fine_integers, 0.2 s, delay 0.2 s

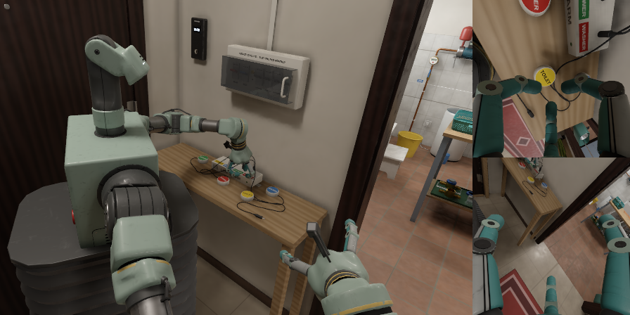R 373 -383 1135, 50 73 -46, 85 -52 8, 142, tips 0 -82 147, 71 41 147, -71 41 147. L 543 309 914, 27 10 -96, 67 69 26, 32, tips 0 24 133, 21 -12 133, -21 -12 133. Base. Camera -2 -707 1569, 40 80 -45, 91 -41 7
37332,-38314,113452,-20373,-12007,-12918,14210,0,-8182,14668,7069,4080,14674,-7071,4081,14673,54284,30860,91402,11186,26903,2849,3189,0,2406,13280,2085,-1164,13253,-2074,-1187,13258,0,0,0

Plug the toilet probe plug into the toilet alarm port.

37331,-38358,113421,-20362,-11997,-12920,14210,0,-8180,14669,7068,4079,14675,-7068,4079,14675,54329,19151,88875,2485,30693,490,3195,0,2418,13294,2048,-1105,13258,-2096,-1201,13247,-1,1,-3
